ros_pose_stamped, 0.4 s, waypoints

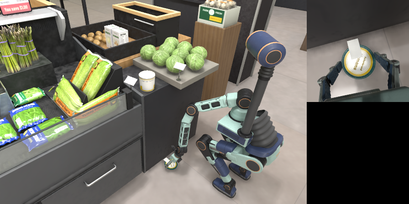R 383 274 32, 35 1 -94, 1 -100 -1, 115. Camera -410 1216 1584, 60 -55 -58, -67 -74 0
pose: {position: {x: 0.3834, y: 0.2738, z: 0.0321}, orientation: {x: -0.984, y: -0.004, z: -0.180, w: 0.005}}
gripper: {position: 0.1147}

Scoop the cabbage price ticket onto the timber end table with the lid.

pose: {position: {x: 0.3446, y: 0.3140, z: 0.0640}, orientation: {x: -0.982, y: -0.044, z: -0.184, w: 0.010}}
gripper: {position: 0.1050}
